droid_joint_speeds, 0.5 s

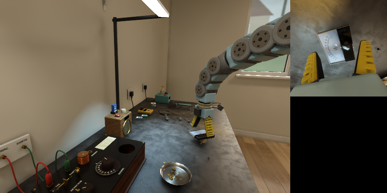R joints -7 28 -16 -5 -4 -21 90, 672 333 54, -1 0 -100, -76 -64 1, 92. Torso joints 366. Base. Camera -89 346 415, 90 36 -24, 37 -93 1

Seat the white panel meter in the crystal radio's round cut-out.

[-0.01, -0.01, 0.01, 0.01, -0.01, 0.00, -0.01, 0.00, 0.000, 0.000, 0.000, 0.000]
